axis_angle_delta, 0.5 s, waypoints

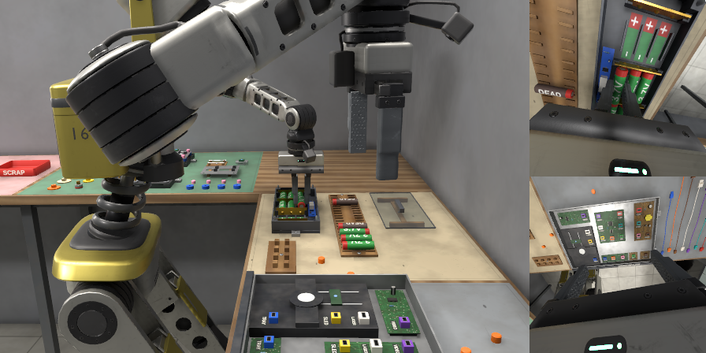R 330 -399 315, 0 0 -100, 0 -100 0, 110. L 343 268 41, 0 0 -100, -99 13 0, 17. Base. Camera 177 -937 449, 6 96 -27, 100 -7 -3

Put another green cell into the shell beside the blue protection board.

right position: 0.0 0.0 0.0
left position: -0.1 0.1 -0.8; rotation: -0.69 0.05 0.72 0.3; gripper: 0.0
base: 0.0 0.0 0.0
